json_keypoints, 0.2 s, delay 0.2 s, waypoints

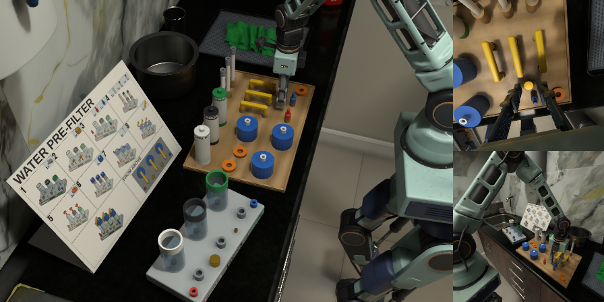R 400 -248 42, 0 -1 -100, -5 -100 1, 38. Base. Camera 370 883 1082, 11 -65 -75, -98 -17 0
{"arm": {"points": [400.5, -246.8, 162.2, 401.8, -219.1, 41.9, 398.6, -276.6, 42.4]}, "base": [0.0, 0.0, 0.000]}

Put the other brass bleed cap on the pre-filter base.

{"arm": {"points": [399.6, -246.3, 153.6, 401.2, -218.8, 33.3, 398.1, -276.3, 33.9]}, "base": [0.4, 0.5, 0.000]}
